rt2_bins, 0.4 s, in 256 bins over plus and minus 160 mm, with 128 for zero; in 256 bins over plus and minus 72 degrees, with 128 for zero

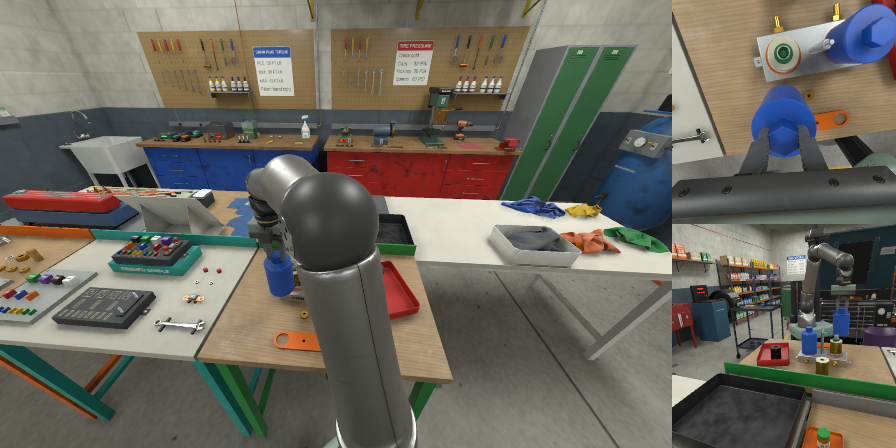R 522 -24 258, 0 0 -100, -68 -73 0, 31. Base. Camera 7 102 694, 70 -46 -55, -54 -84 0

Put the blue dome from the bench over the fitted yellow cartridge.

0 157 96 168 128 128 164 255 128 128 128
